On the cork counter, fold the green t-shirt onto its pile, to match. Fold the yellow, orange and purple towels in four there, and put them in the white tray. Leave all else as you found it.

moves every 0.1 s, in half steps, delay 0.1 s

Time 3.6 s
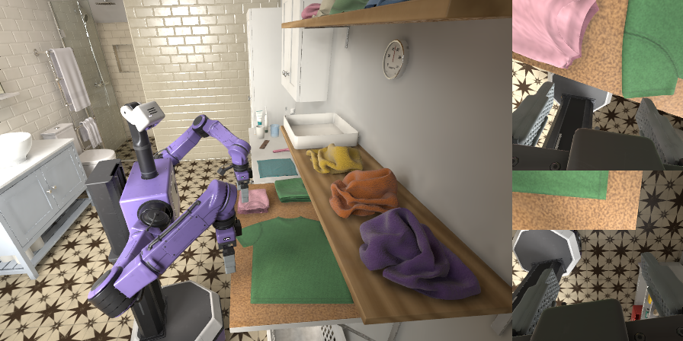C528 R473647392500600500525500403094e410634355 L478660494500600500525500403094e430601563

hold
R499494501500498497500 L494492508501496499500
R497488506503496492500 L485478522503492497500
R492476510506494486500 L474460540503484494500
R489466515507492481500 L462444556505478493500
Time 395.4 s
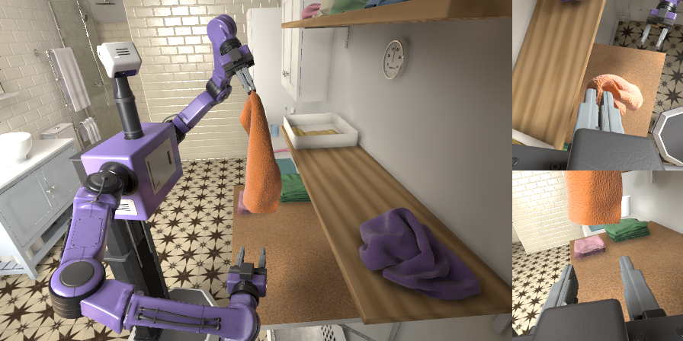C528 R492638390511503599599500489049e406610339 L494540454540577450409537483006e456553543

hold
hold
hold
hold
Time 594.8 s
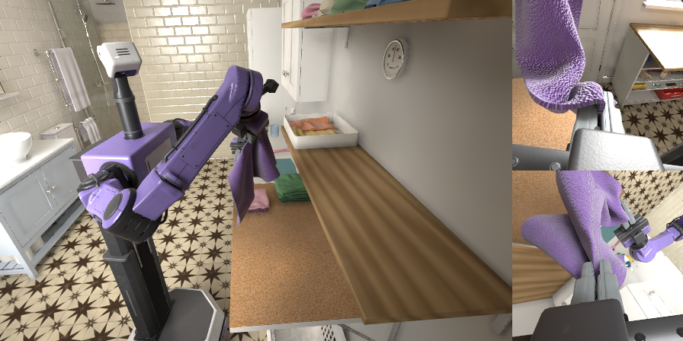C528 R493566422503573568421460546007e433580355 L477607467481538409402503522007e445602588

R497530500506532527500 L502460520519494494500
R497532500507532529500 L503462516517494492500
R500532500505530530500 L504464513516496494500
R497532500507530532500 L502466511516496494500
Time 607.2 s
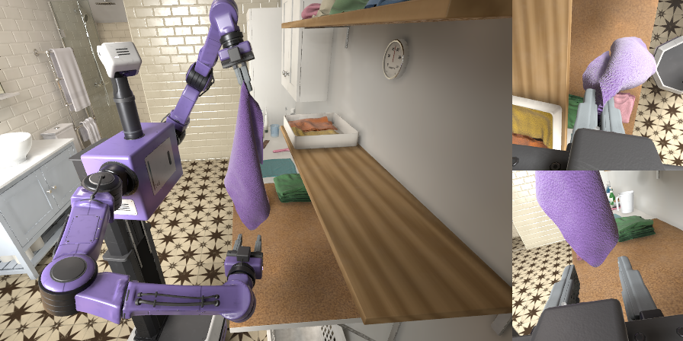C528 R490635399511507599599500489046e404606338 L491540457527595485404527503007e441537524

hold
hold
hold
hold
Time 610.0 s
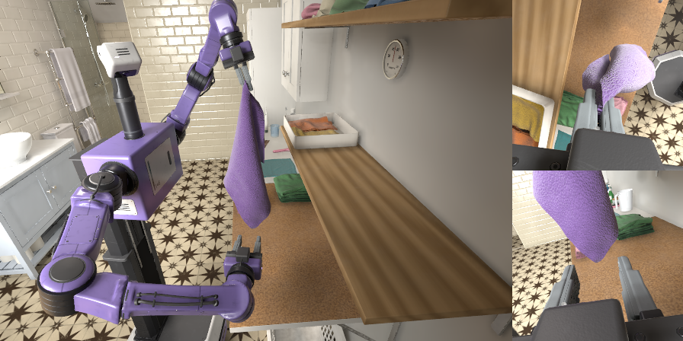C528 R490636400512509599599500488046e404606338 L492540458529594485405527485007e441537525

R498508504 L502498509490468501500
R498506504496500501500 L501498507490468501500
R497506503 L501500507490468501500
R497506503496502501500 L501498507491470502500
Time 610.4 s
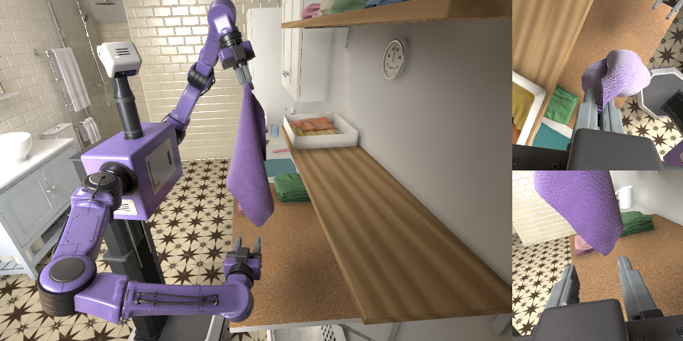C528 R489638400512510599599500488046e404606338 L492540460531594485410525464007e442538527

R497508503 L502498509491470502500
R497508503497502500500 L502498509490470501500
R498508504 L501500507490468501500
R498508504497500500500 L501500507490468501500
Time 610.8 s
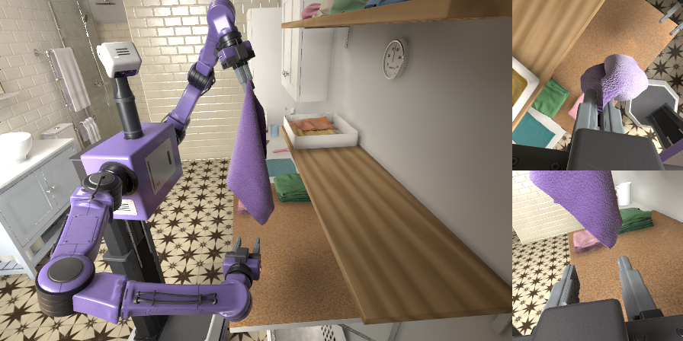C528 R489639401513512598599500487046e403605338 L493540461534593486418521447007e442538529

R498508504496500501500 L501500507490468501500
R497508503 L503498506490470501500
R497506503 L503498506490470501500
R497506503497502500500 L502498509489470502500
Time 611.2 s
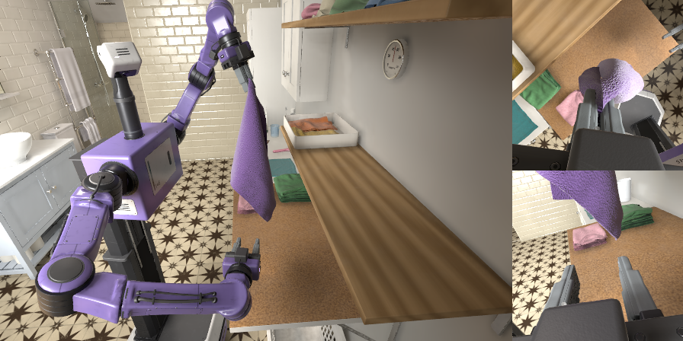C528 R488641402513514598599500487046e403605337 L493540462536592487431516429007e442538530

R499508501 L502500509489470502500
R497508503497502500500 L502500509489470502500
R498508504497500500500 L501500507487470501500
R498506504496500501500 L501498507487470501500
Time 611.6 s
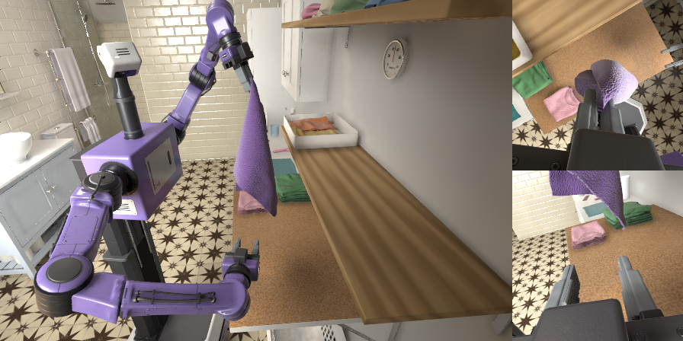C528 R488642402514515598599500486046e402605337 L493540463537592487444511418007e442538531

R497506503 L501498507487470501500
R497506503 L503500506489470502500
R497508503497502500500 L503500506490468501500e508506503
R498508504 L503500506490470501500e528522499
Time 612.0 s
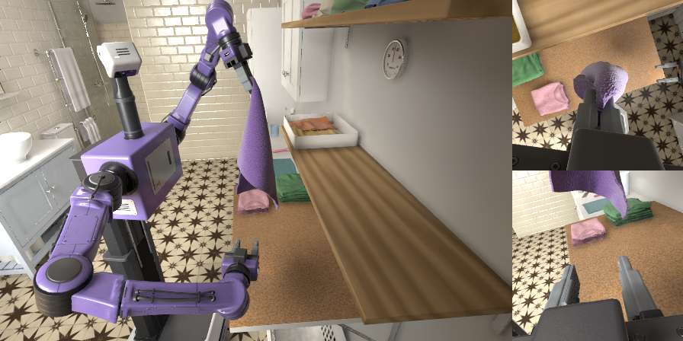C528 R488643402514517598599500486046e402605337 L494540465539591488462503407007e443538533

R497508503497502500500 L501500507490470501500e544534495
R499508501497500500500 L502500509489470502500
R500508503496500501500 L504500507487470501500
R498506504 L503500506489474502500
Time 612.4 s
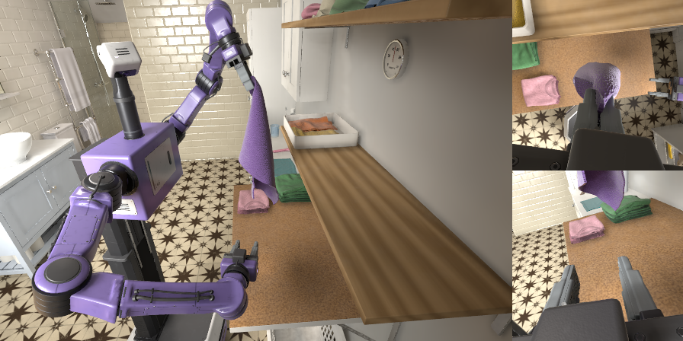C528 R488645403514519597599500485046e402605337 L494540466540591489478498402007e449543533

R497504503 L501500504490480501500
L500498503496486501500
hold
hold
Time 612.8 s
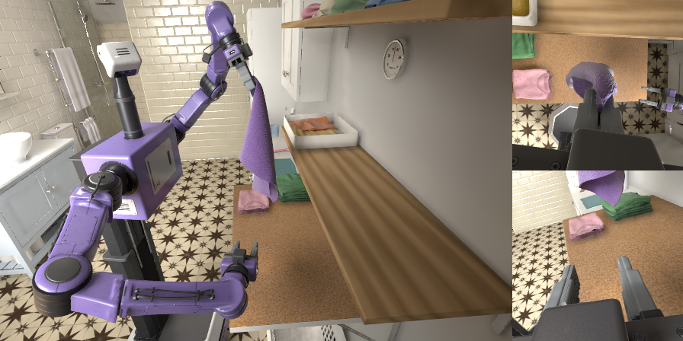C528 R487646403514520597599500485046e402605337 L494540466541591489490492401007e453546531

hold
hold
hold
hold
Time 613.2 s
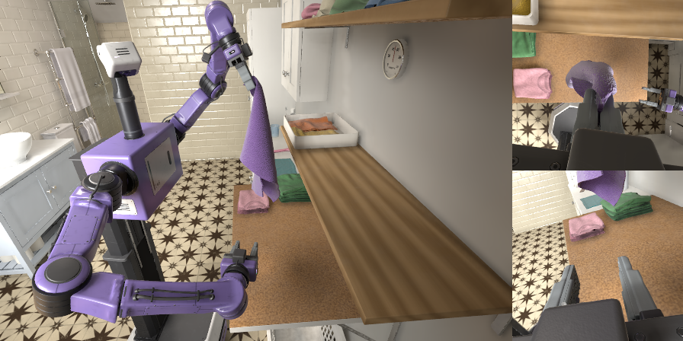C528 R487646403514520597599500485046e402605337 L494540466541591489490493401007e452546531

hold
hold
hold
hold
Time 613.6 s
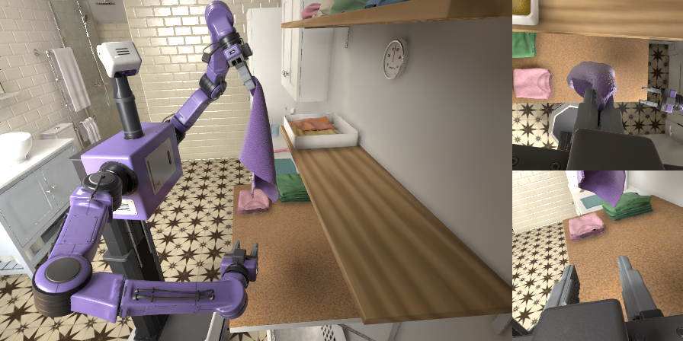C528 R487646403514520597599500485046e402605337 L494540466541591489490493401007e452546531

hold
hold
hold
hold
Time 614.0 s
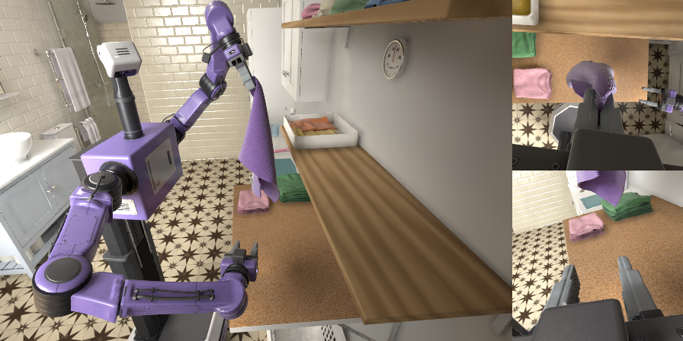C528 R487646403514520597599500485046e402605337 L494540466541591489490493401007e452546531

hold
hold
hold
hold
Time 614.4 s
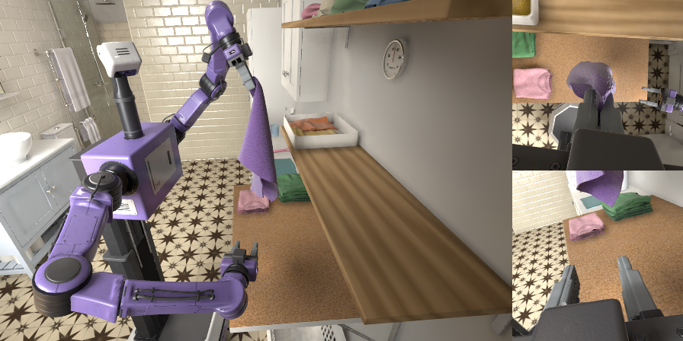C528 R487646403514520597599500485046e402605337 L494540466541591489490493401007e452546531

hold
hold
hold
hold
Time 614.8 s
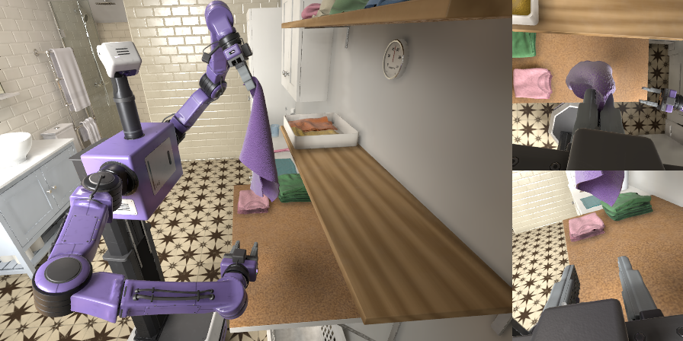C528 R487646403514520597599500485046e402605337 L494540466541591489490493401007e452546531

hold
hold
hold
hold
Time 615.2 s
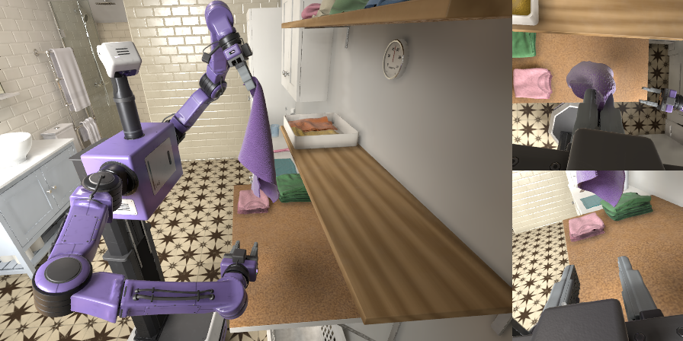C528 R487646403514520597599500485046e402605337 L494540466541591489490493401007e452546531

hold
hold
hold
hold
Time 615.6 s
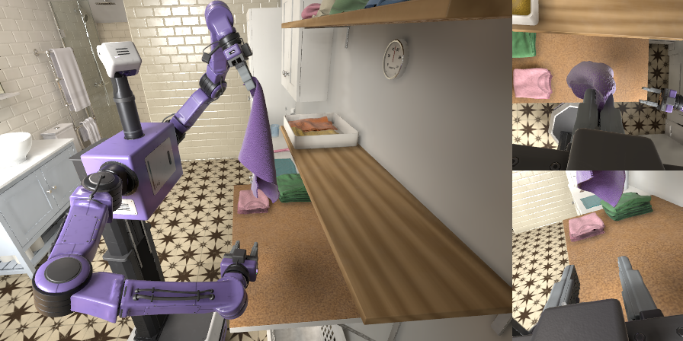C528 R487646403514520597599500485046e402605337 L494540466541591489490493401007e452546531

hold
hold
hold
hold
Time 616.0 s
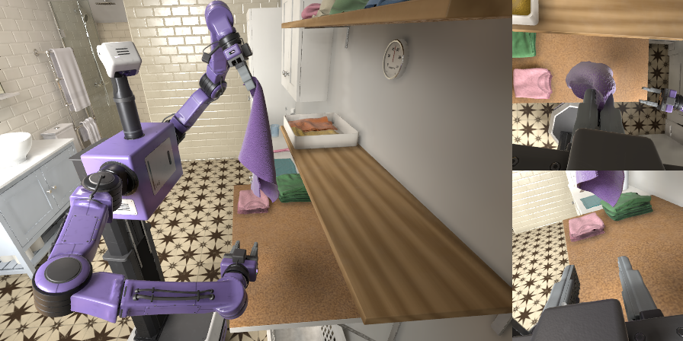C528 R487646403514520597599500485046e402605337 L494540466541591489490493401007e452546531

hold
hold
hold
hold
hold
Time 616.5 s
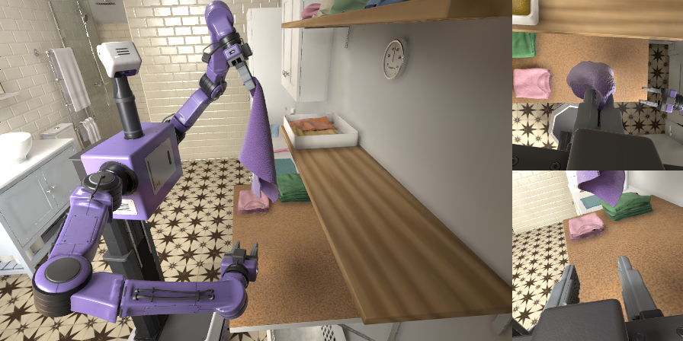C528 R487646403514520597599500485046e402605337 L494540466541591489490493401007e452546531

hold
hold
hold
hold
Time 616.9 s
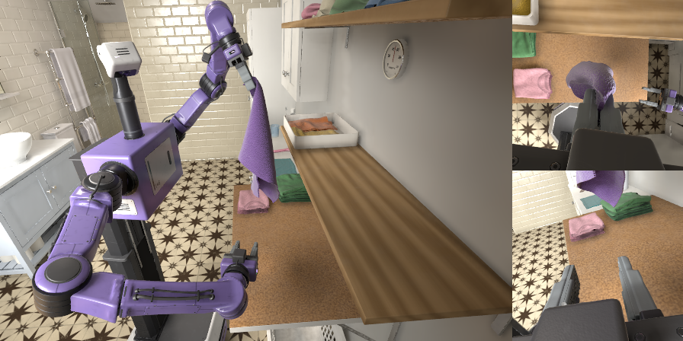C528 R487646403514520597599500485046e402605337 L494540466541591489490493401007e452546531

hold
hold
R503494506499498499494
R508486512497494500500
R512476519497490500500
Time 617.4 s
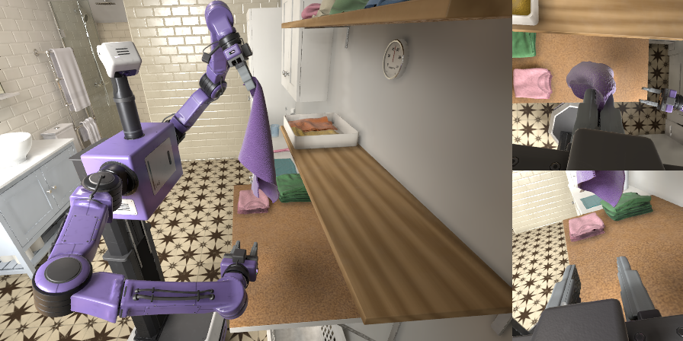C528 R487645403514520597599500486040e402605337 L494540466541591489490493401007e452546531

R516470523496486501500
R517468525496484501500
R518466526494484500500e538504512
R518466526496484498500
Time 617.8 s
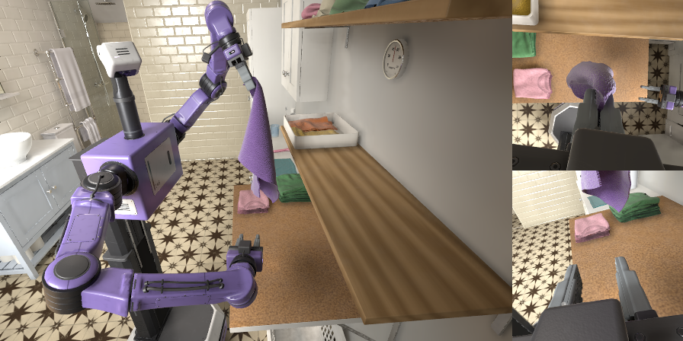C528 R490640408505523597600500495040e409605339 L494540466541591489490493401007e452546531

R518466526497486500500
R517466525497484500500
R517466525496484501500
R518466526494484500500
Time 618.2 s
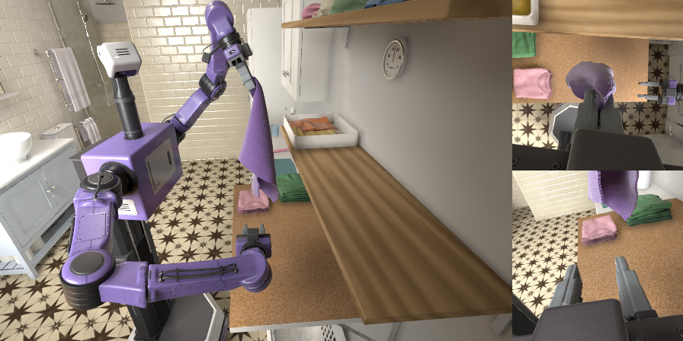C528 R493634412496525597600500504040e416605342 L494540466541591489490493401007e452546531

R518466526496486498500
R514472522497488500500
R512478516497490500500
R507486510
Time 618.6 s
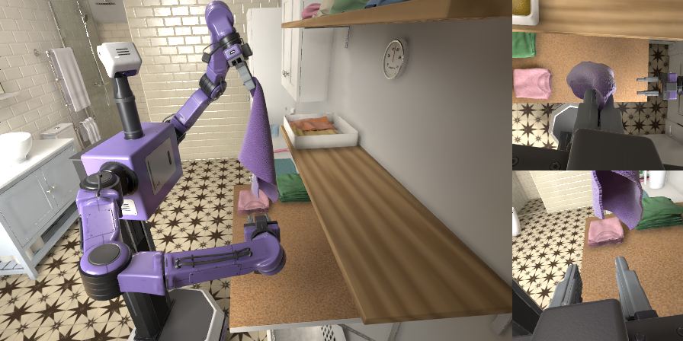C528 R496629416488527595599500512040e421603345 L494540466541591489490493401007e452546531

hold
hold
hold
hold
hold
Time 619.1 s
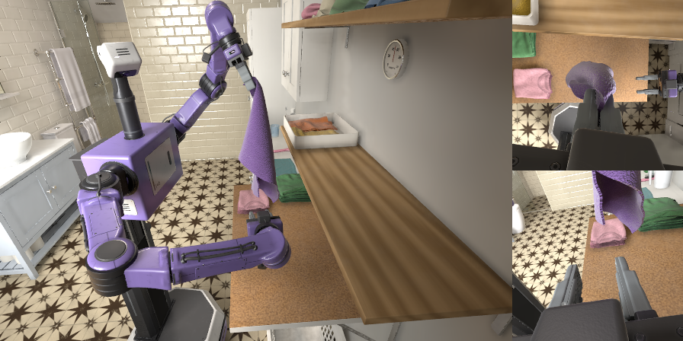C528 R497627417486528595599500515040e424603346 L494540466541591489490493401007e452546531

hold
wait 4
R501498510500498500494
R502494523497496500500
R504490540496492498500
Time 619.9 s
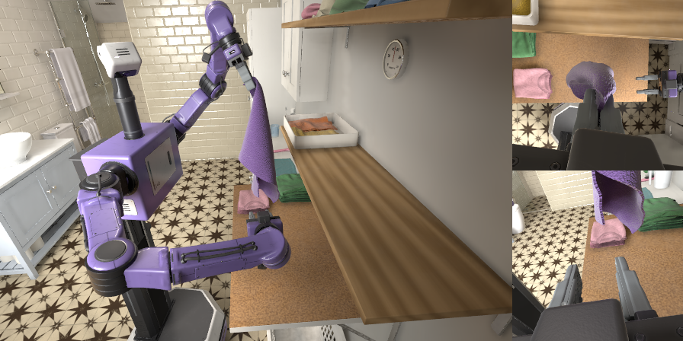C528 R497627418485528595599500515034e424603346 L494540466541591489490493401007e452546531

R504488550494490500500
R505488557494490500500
R505488557494490500500
R505488557493490498500
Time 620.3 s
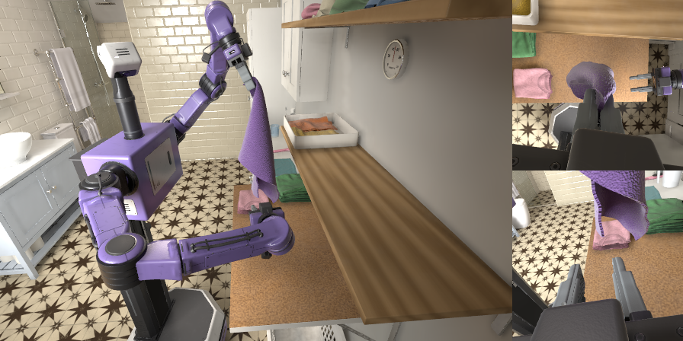C528 R498625427480531593598500521034e430601350 L494540466541591489490493401007e452546531

R504488555493490498500
R501494555496492498500
R497500556496494498500
R493508555e512508513
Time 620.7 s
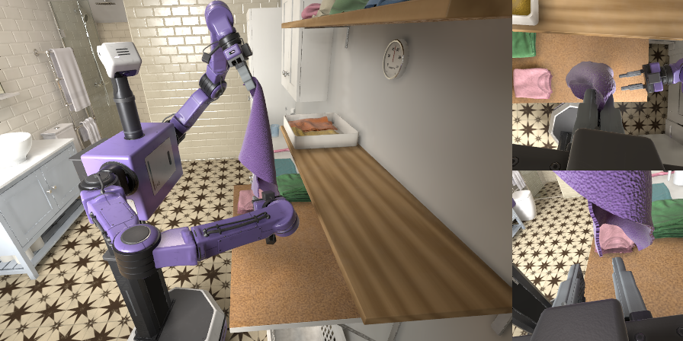C528 R499624437475535590596500527034e436600355 L494540466541591489490493401007e452546531

R487514555
R485520552
R485520552
R486518545
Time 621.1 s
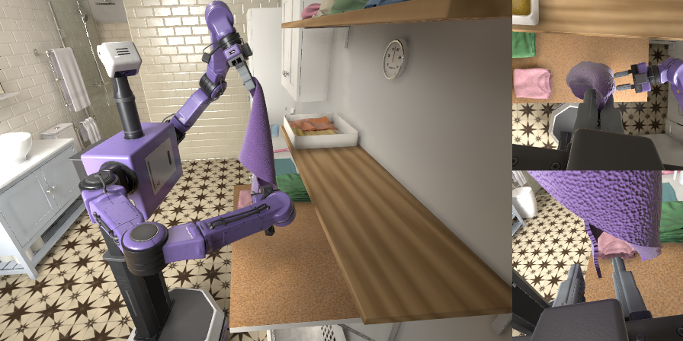C528 R497626445474536590596500528034e437601356 L494540466541591489490493401007e452546531

R490514536
R495508521
hold
hold
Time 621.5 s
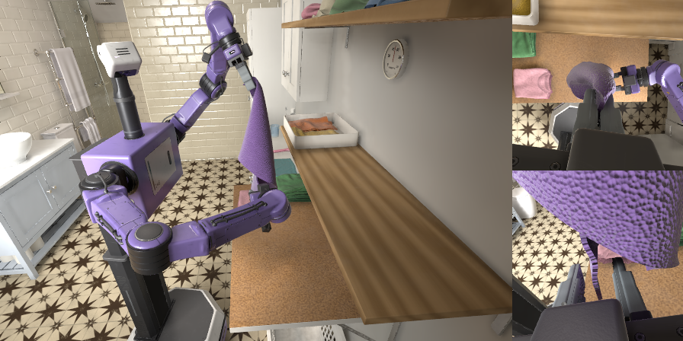C528 R495629452474536590596500528034e438602358 L494540466541591489490493401007e452546531

hold
hold
hold
R500498500500500500492
R499496499
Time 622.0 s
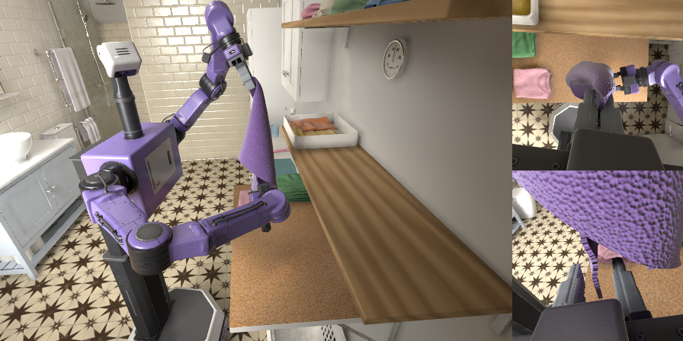C528 R495629452474536590596500528034e438602358 L494540466541591489490493401007e452546531

R499496499500500500492
hold
R500500500500500500492
hold
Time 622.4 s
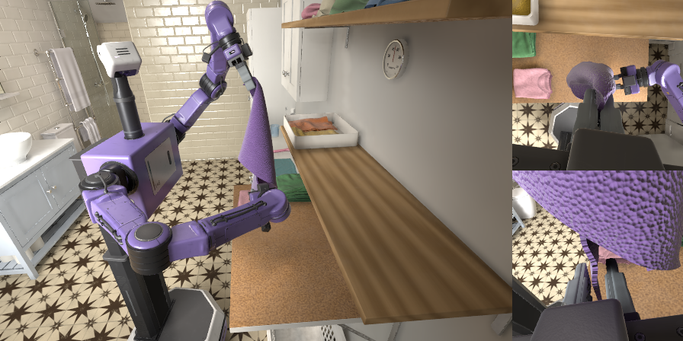C528 R495628452474536590596500528012e438602358 L494540466541591489490493401007e452546531

R500500500500500500495
hold
R500498500500500500497
hold
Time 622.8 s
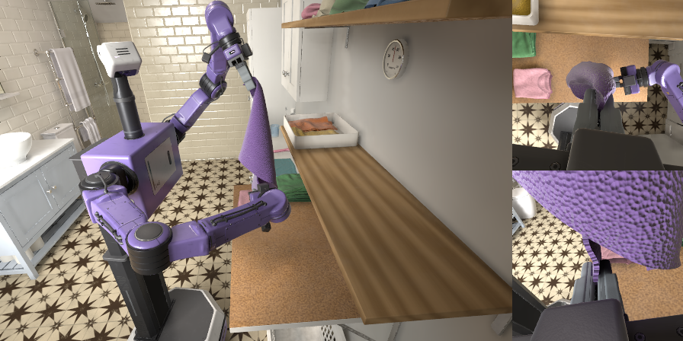C528 R495628452474536590596500528007e438602358 L494540466541591489490493401007e452546531

hold
hold
hold
hold
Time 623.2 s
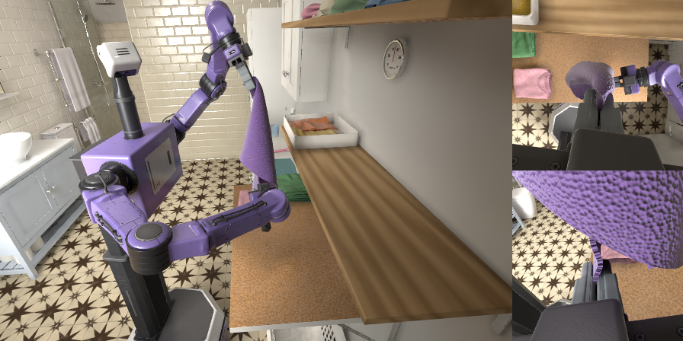C528 R495628452474536590596500528007e438602358 L494540466541591489490493401007e452546531

hold
hold
hold
hold
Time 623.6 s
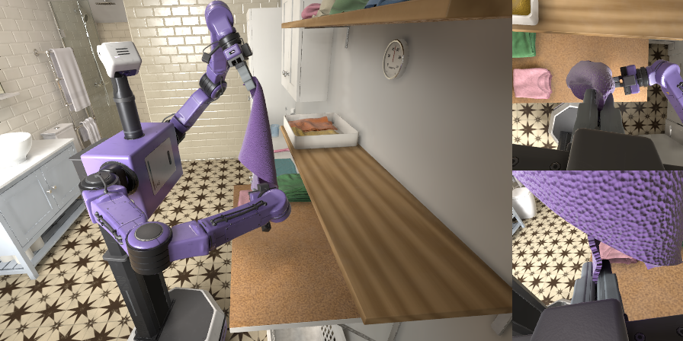C528 R495628452474536590596500528007e438602358 L494540466541591489490493401007e452546531

hold
hold
hold
hold
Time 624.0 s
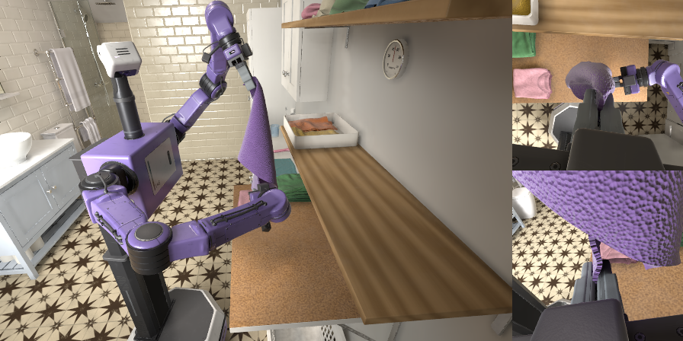C528 R495628452474536590596500528007e438602358 L494540466541591489490493401007e452546531

hold
hold
hold
hold
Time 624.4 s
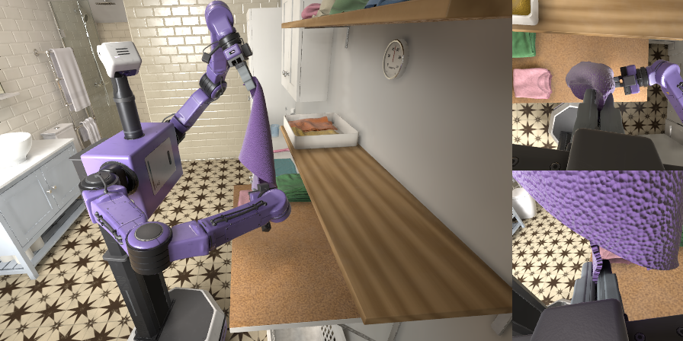C528 R495628452474536590596500528007e438602358 L494540466541591489490493401007e452546531

hold
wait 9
R500500500500500500529
hold
hold
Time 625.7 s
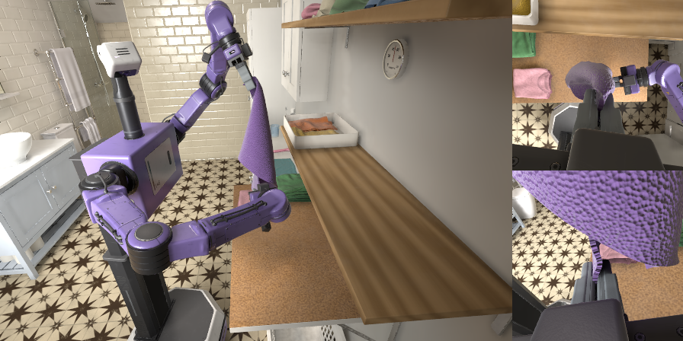C528 R495628452474536590596500528022e438602358 L494540466541591489490493401007e452546531

hold
hold
hold
hold
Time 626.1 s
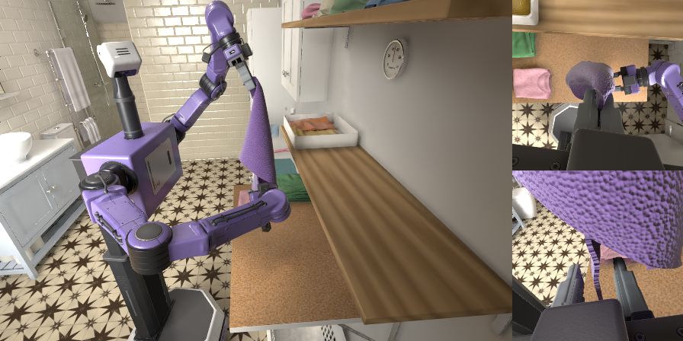C528 R495628452474536590596500528036e438602358 L494540466541591489490493401007e452546531

R502494487
R507488472
R512480451
R516476440
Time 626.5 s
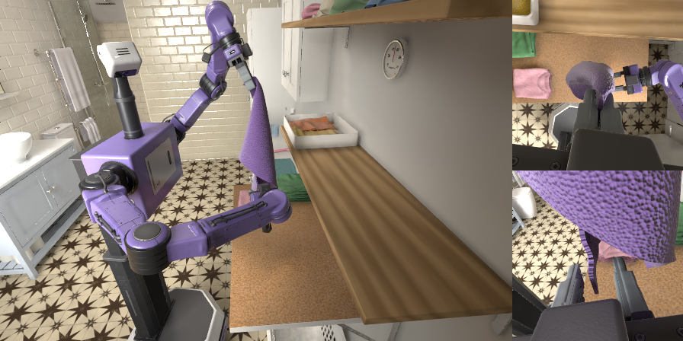C528 R496627449474536590596500528036e438601357 L494540466541591489490492401007e452546531

R516480431500502500500
R512488433503504500500 L500500500501502499500
R502508436506508500500 L500500500503508497500
R493526439508512500500 L499500501507516496500
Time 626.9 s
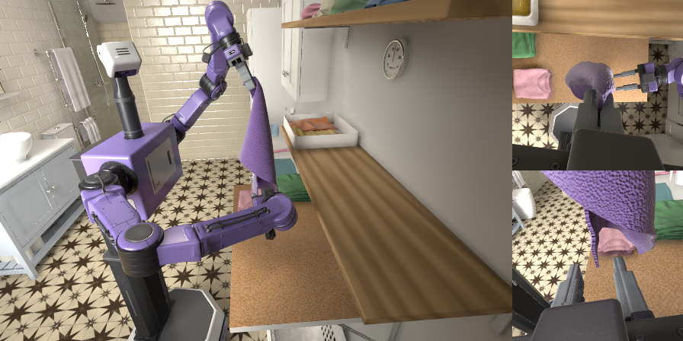C528 R498624437476535591597500526036e435600354 L494540466541590489490493401007e452546531

R488540441510514502500 L497498500512524495500
R485544441510516502500 L497498500514530495500
R483544442510516502500 L497498497516534494500
R483544442510516502500e446526470 L499500499516536494500
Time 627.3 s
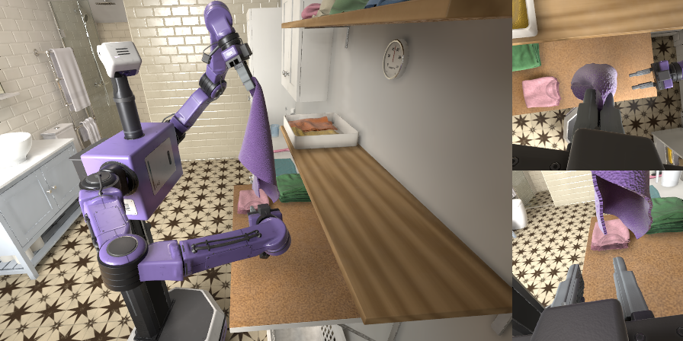C528 R496631425485529595599499516036e425604347 L494540466542590489472501404007e452546532

R485546441510516502500 L499500499516538494500
R486544443510516502500 L500498500517536492500
R488538451510514502500 L499498499519536494500
R491528463508510500500 L499498499517536492500
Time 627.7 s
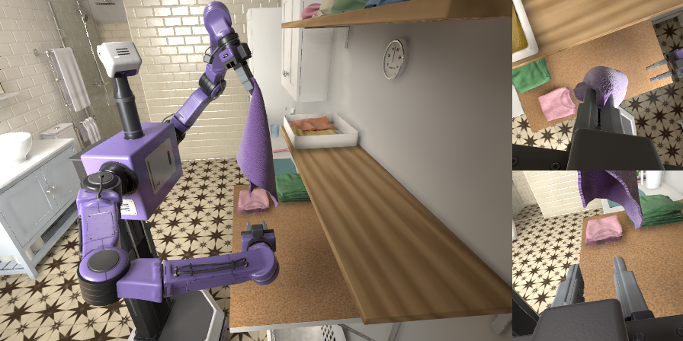C528 R494639415494523597600500506036e417607343 L494540466543589489452513413007e451545533

R493518477 L496500498516536494500
L497498500516536494500
L499498501516536494500
L500498500516536494500
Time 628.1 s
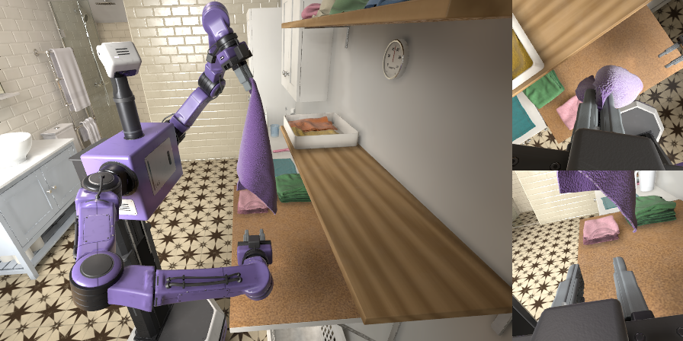C528 R493642412497520598600500504036e415608342 L494540466544589488434523428007e451545533

L499500499516536494500
L497500497519536494500
L497500497519536494500
L497498497516536494500
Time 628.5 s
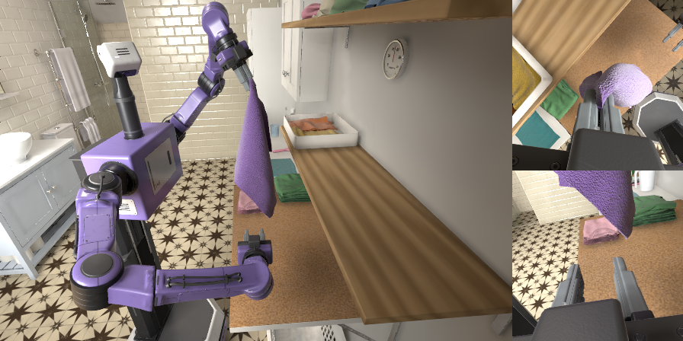C528 R493642412497520598600500504036e415608342 L494540465545589488421533448007e450544534

L499498499516536494500
L497498500516536494500
L499498501517536492500
R500500500500502500500 L497498500516536491500
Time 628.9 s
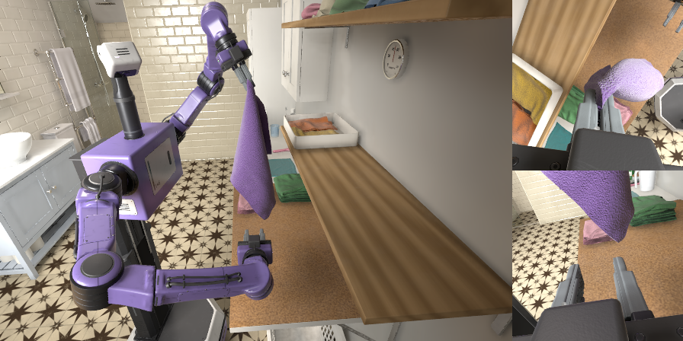C528 R493642412496521598600500504036e415608342 L493539465545588487413540470007e450544534

L499498499516536491500
L499498499518536490500
L499498499518536490500
L497498500516536488500
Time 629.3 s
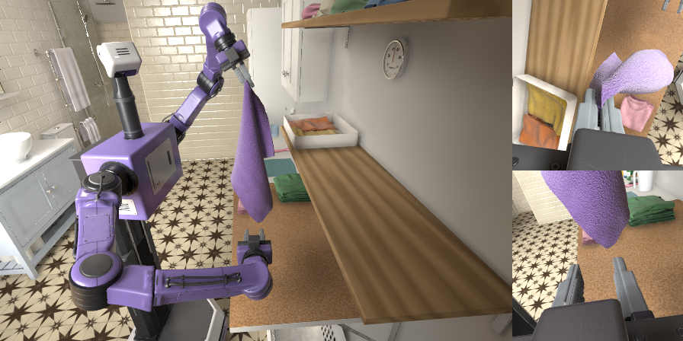C528 R493642412497520598600500503036e415608342 L493539465547587486412547494007e449544536

L497498500515536489500
L499498501515532489500
L500498500510522493500
hold
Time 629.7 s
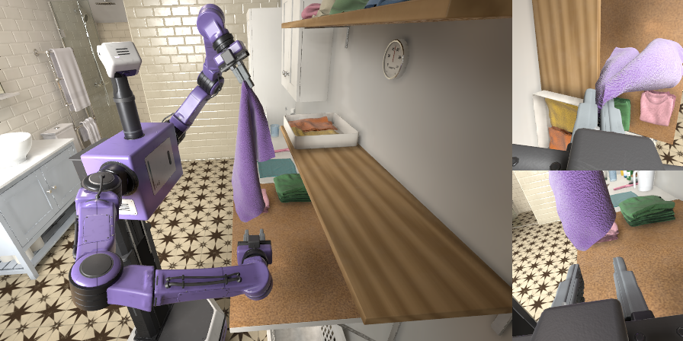C528 R493642412497521598600500503036e415608342 L493539465550585484416552516007e449544537

L499500499501504499500
hold
hold
hold
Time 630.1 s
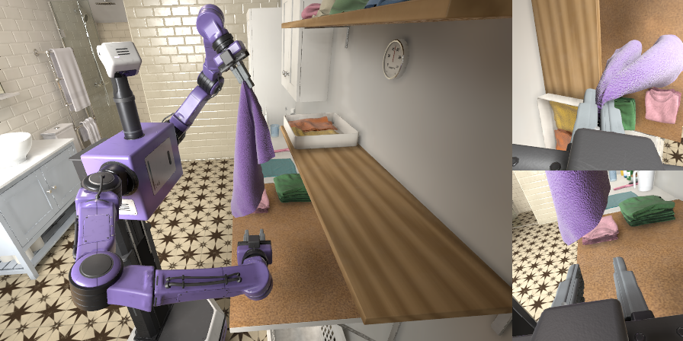C528 R493642412497520598600500503036e415608342 L493539464550585484417552518007e449544537

L499498501506512497500
L500498500512524492500
L499498499515532489500
L499498499516534488500
